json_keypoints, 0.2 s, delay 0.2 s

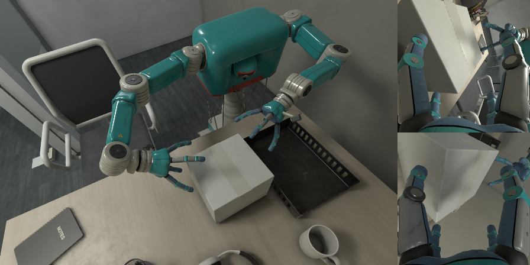R 523 -481 222, 18 80 -57, 42 46 78, 126, tips 0 -73 123, 73 0 123, 0 73 123, -72 0 123. L 512 -239 215, 22 -89 -39, 42 -28 87, 126, tips 0 73 123, 72 0 123, 0 -72 123, -73 0 123. Camera 821 -519 753, -59 17 -79, 41 90 -11
{"right": {"points": [501.9, -577.6, 290.2, 492.5, -515.3, 164.6, 553.6, -447.5, 278.7], "thumb": [0.0, -72.8, 123.1], "index": [72.9, 0.0, 123.0], "middle": [0.0, 73.2, 122.8], "ring": [-72.4, 0.0, 123.3]}, "left": {"points": [486.2, -132.3, 262.5, 542.9, -259.8, 278.5, 482.1, -219.0, 152.1], "thumb": [0.0, 72.7, 123.2], "index": [72.3, 0.0, 122.8], "middle": [0.0, -72.5, 123.2], "ring": [-72.8, 0.0, 123.1]}}

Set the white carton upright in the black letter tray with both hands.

{"right": {"points": [515.4, -562.0, 246.5, 506.3, -499.6, 121.0, 568.1, -432.4, 235.0], "thumb": [0.0, -72.5, 123.2], "index": [72.6, 0.0, 123.1], "middle": [0.0, 72.8, 122.6]}, "left": {"points": [503.9, -145.0, 218.2, 559.5, -273.1, 234.1, 498.9, -231.7, 107.7], "index": [72.4, 0.0, 122.8], "middle": [0.0, -72.8, 123.1]}}
